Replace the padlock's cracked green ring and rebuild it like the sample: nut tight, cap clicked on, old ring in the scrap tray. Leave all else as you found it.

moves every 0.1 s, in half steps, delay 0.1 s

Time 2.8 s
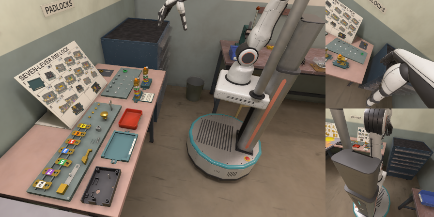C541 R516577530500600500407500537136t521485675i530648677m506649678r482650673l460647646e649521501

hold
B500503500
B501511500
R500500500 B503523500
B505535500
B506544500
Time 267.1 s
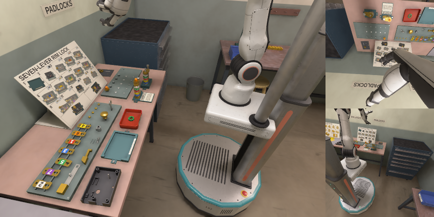C541 R431538468424510564492597476136t522485675i534649677m509649678r485557594l470555585e581509434

B510507500
hold
hold
hold
hold
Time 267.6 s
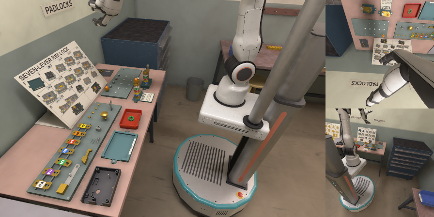C541 R427537467423510564492597475136t522485675i533649677m509649678r485557594l470555585e578509434

hold
hold
hold
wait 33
R505504505496504501500t500510501i500491501m500494500
R508510509492510501500t500516501i500485501m500489500
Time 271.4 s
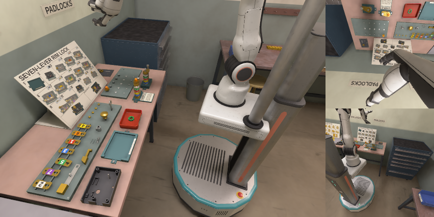C541 R427538467424510564492597475136t522485675i533648677m509649678r485557594l470555585e578509434

R512516512488516502500t500515501i500486501m500488500
R517522516484522503500t499512500i500489500m500488500
R520528521480528503500t499512500i500489500m500488500
R524534522476534504500t500513500i500490500m500488500
R528536524474538504500t500512500i500489500m500488500
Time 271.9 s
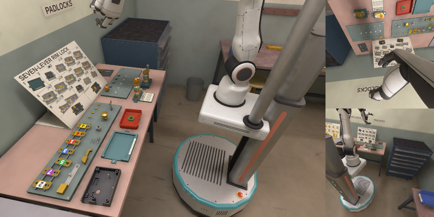C541 R431545472438519576484592464096t521509677i533625678m508629678r485557594l470555585e575510434

R530538523474542504500t500510500i500489500m500488500
R532542521472544505500t500509500i500489500m501488500
R531542517475546506500t500509500i500488500m501488500
R533538515477548508500t500509500i500488500m500488500
R533538513477546508500t500509500i500487500m500488500
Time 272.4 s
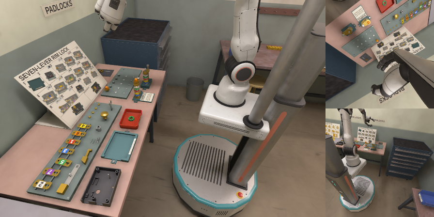C541 R441557478471537588462580454061t521525677i533606678m509609678r485557594l470555585e570511435

R534536511477546508500t500509500i500494500m500488500
R534534509479548507500t500509500i500494500m500495500
R530534507481548507500t500503500m500495500
R529534505483548507500t500503500
R529530503483548507500t501505499i500497499m500496499r500500499l501500499
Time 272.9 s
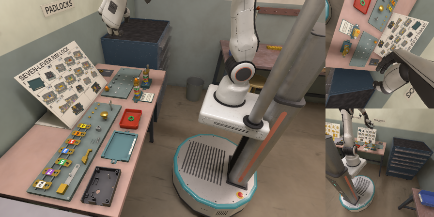C541 R451568480508554584436567462037t521537677i533595678m509595678r485557594l470555585e566512436

R529530501483550507500t500502500i501500500m500499500r500501500l501500500
R526530500485550509500m500501500r500501500
R524528498489550508500i500501500m500501500r500500501
R524526496489550508500
R522524496489550508500
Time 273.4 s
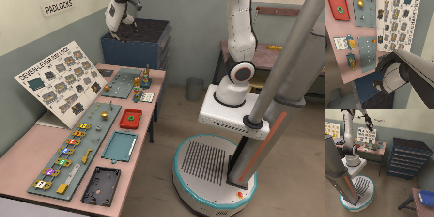C541 R460577479540566564420559489034t521539677i534594678m509594678r485557594l470555585e561514437

R520524497491550508500
R517526495493550507500
R517524495493552507500
R515520495495552507500
R513520496497552507500
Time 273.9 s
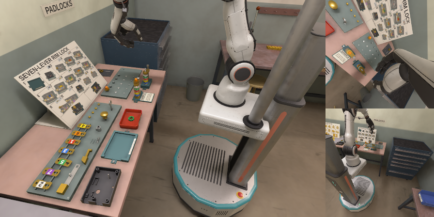C541 R466586476560575530420552529034t521539677i534594678m509594678r485557594l470555585e557516439

R513520496497550509500
R512520496499550506500
R510520498499550506500
R508520499501552506500
R508518499501552506500
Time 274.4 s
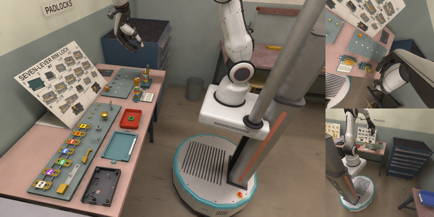C541 R468591473562579501437548561034t521539677i534594678m509594678r485557594l470555585e554518440

R506518499503552506500
R506518501505552503500
R505516503505550503500
R505518505505550503500
R505518505507550503500
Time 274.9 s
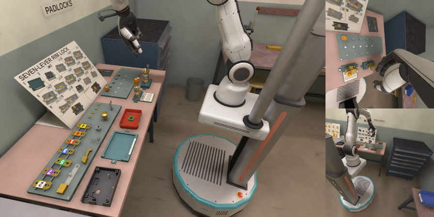C541 R468597472551582475473543586034t521539677i534594678m509594678r485557594l470555585e550520443

R505516505509550503500
R505516505510550500500
R505516507510552500500
R504516512510550500500
R506516511510550500500
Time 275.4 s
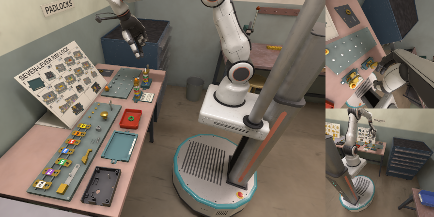C541 R468602473533586461517535592034t521539677i534594678m509594678r485557594l470555585e546522445

R506516511512550500500
R508516511514550500500
R508516513514550498500
R510516514513550496500
R510514514515548495500
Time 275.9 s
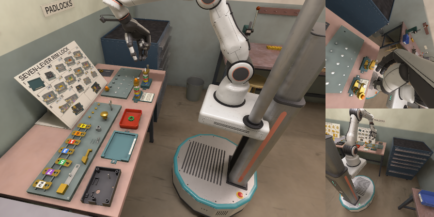C541 R468607476513591461560524577034t521539677i534594678m509594678r485557594l470555585e543525447

R510512513516548497500
R512512514517548495500
R515512516517548495500
R516514514517548495500
R516512514517548493500
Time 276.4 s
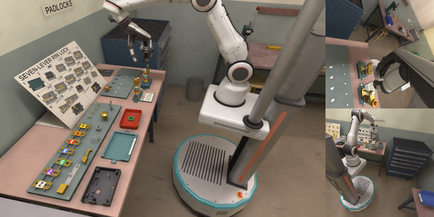C541 R471612481500597476591510540034t521539677i534594678m509594678r485557594l470555585e540527450

R516510514519548491500
R518510511519546491500
R518508509517542493500
R517506507515536493500
R513504506513528494500
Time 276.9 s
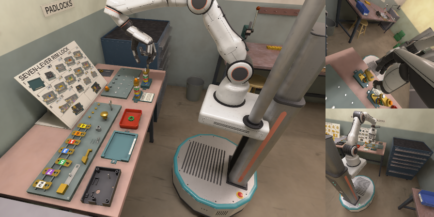C541 R474614485500600492600500503034t521539677i534594678m509594678r485557594l470555585e538530452

R511504504509522494500
R509502503506516497500
R507500503504510497500
hold
R504500499
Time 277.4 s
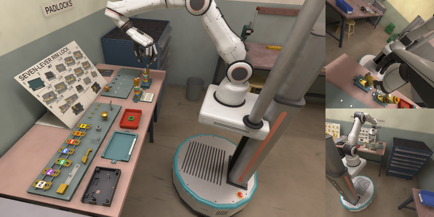C541 R476615486503600499599497486034t521539677i534594678m509594678r485557594l470555585e537531453

R504500499500500500500
hold
hold
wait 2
R503512504498512500500
R503526506494524501500
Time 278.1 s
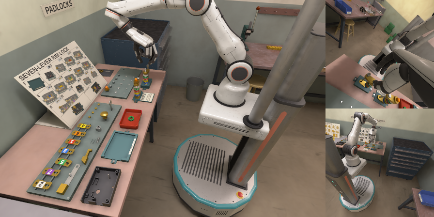C541 R476616486503600499598496483034t521539677i534594678m509594678r485557594l470555585e536532454

R503536508490528504500
R503536506490528504500
R505532503492520503500
R502528502496510503500
R502522500
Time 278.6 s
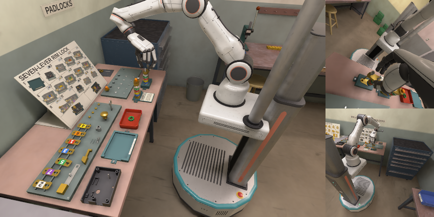C541 R477626487501600492593496463034t521539677i534594678m509594678r485557594l470555585e535535460

R504522499
R504522499
R502520502
R500510500
R502502500
